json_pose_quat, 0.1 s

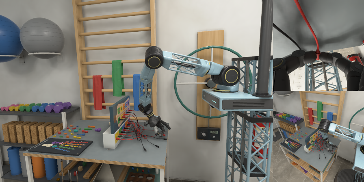R 474 -140 824, -52 9 -85, -35 -93 12, 4, tips 0 -16 158, 30 109 169, 0 11 160, -30 100 173. Camera 542 1211 1394, 10 -98 -15, -99 -10 -4
{"arm": {"position": [0.474, -0.140, 0.824], "rotation": [0.009, 0.943, -0.187, -0.274], "gripper": 0.004, "thumb": [0.000, -0.016, 0.158], "index": [0.030, 0.109, 0.169], "middle": [0.000, 0.011, 0.160], "ring": [-0.030, 0.100, 0.173]}}

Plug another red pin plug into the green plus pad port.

{"arm": {"position": [0.474, -0.140, 0.832], "rotation": [0.001, 0.943, -0.186, -0.275], "gripper": 0.000, "thumb": [0.000, -0.013, 0.157], "index": [0.030, 0.103, 0.173], "middle": [0.000, 0.007, 0.158]}}
